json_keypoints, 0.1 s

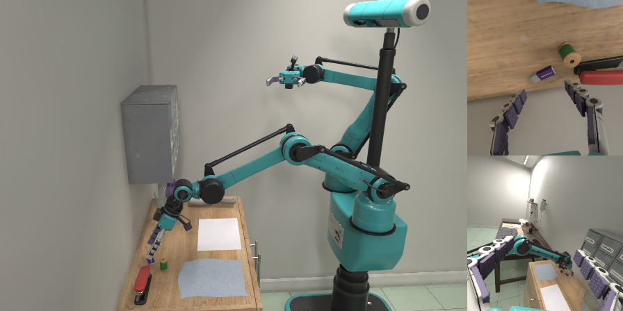R 344 -108 1401, 38 92 -7, 92 -39 -2, 116. L 874 219 860, 50 3 -87, -8 100 0, 81. Camera 653 1391 1620, -7 -94 -33, -100 7 0
{"right": {"points": [298.1, -218.1, 1409.7, 281.4, -81.4, 1402.2, 406.9, -133.8, 1400.1]}, "left": {"points": [814.3, 214.5, 964.1, 870.0, 269.1, 859.8, 877.7, 168.2, 860.2]}}

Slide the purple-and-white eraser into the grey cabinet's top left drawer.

{"right": {"points": [297.6, -218.3, 1409.7, 280.7, -81.6, 1402.2, 406.2, -133.8, 1400.4]}, "left": {"points": [815.4, 214.2, 958.8, 871.8, 269.1, 855.1, 878.8, 168.2, 854.8]}}
